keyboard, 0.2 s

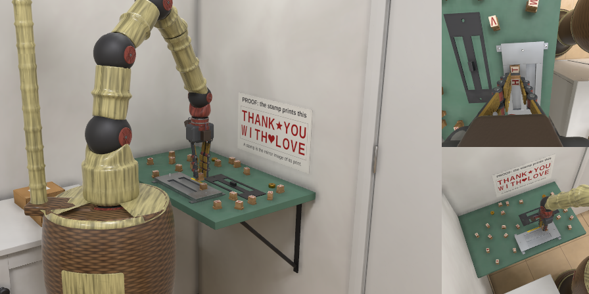R -71 649 1927, 0 100 0, -80 -1 -60, 21. Camera 723, 0 28 96, 100 -1 0

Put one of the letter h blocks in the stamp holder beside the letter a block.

> f10 x11
